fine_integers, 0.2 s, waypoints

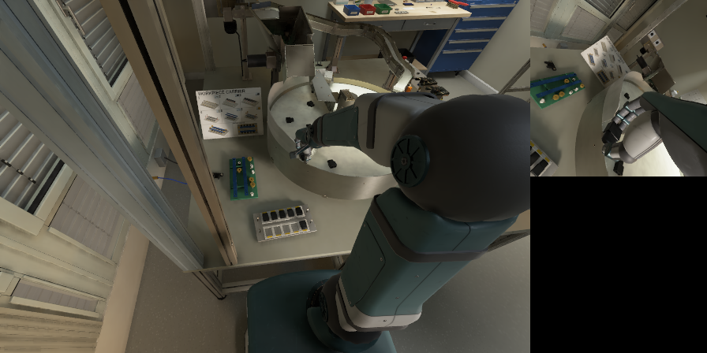R 528 -14 379, 6 -16 -99, 99 16 4, 34, tips 15 21 124, 24 70 125, 6 69 126. Base. Camera 14 167 919, 62 -5 -79, -8 -100 0
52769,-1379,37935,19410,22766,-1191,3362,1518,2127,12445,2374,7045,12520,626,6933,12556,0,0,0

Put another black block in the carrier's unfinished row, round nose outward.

48965,-945,34427,19381,22963,-1340,1875,1619,3305,12240,2288,6650,12446,622,6345,12382,-3,1,-3
